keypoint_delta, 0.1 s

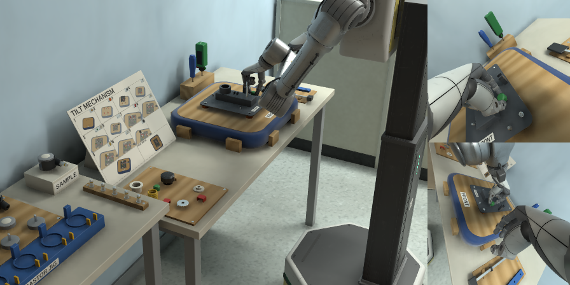R 349 936 2392, -1 100 0, -98 -1 -20, 26, tips 15 29 134, 26 71 135, 6 72 135, -11 43 71. L 158 1004 2293, 0 100 0, 83 0 -56, 7, tips 16 -34 134, 17 -66 135, 7 -49 68, -11 -47 60. Base. Camera 1116, 0 48 88, 100 0 0

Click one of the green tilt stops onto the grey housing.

R500500500496500499504500501t500500500i500500500m500499500r500500500 L501503499493500505505500496t501484495i502515495m500500500r500501500 B500500500
